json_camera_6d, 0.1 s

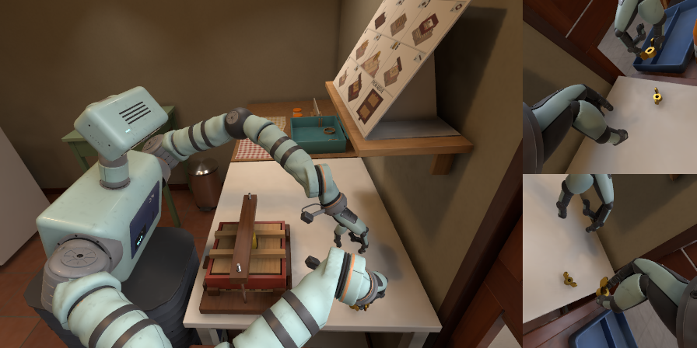R 224 271 582, 9 83 55, 88 -33 35, 6, tips 13 25 104, 13 50 106, 5 37 57. L 227 186 701, 8 83 55, -89 -18 41, 27, tips 13 -11 104, 13 -64 105, 5 -36 63. Base. Camera 1455, -8 -83 -55
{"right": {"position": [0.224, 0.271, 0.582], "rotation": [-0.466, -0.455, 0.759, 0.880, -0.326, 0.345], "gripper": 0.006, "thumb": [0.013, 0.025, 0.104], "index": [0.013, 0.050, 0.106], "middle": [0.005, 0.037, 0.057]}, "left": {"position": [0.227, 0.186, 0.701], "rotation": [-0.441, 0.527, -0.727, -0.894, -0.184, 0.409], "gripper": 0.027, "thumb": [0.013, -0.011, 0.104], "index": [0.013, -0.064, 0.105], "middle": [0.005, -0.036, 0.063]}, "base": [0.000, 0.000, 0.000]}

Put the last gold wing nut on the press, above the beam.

{"right": {"position": [0.190, 0.260, 0.540], "rotation": [-0.396, -0.482, 0.781, 0.915, -0.279, 0.291], "gripper": 0.000, "thumb": [0.013, 0.033, 0.102], "index": [0.014, 0.042, 0.104], "middle": [0.005, 0.037, 0.055]}, "left": {"position": [0.226, 0.225, 0.677], "rotation": [-0.457, 0.517, -0.724, -0.886, -0.195, 0.420], "gripper": 0.024, "thumb": [0.013, -0.010, 0.104], "index": [0.013, -0.063, 0.105], "middle": [0.005, -0.036, 0.063]}, "base": [0.000, 0.000, 0.000]}
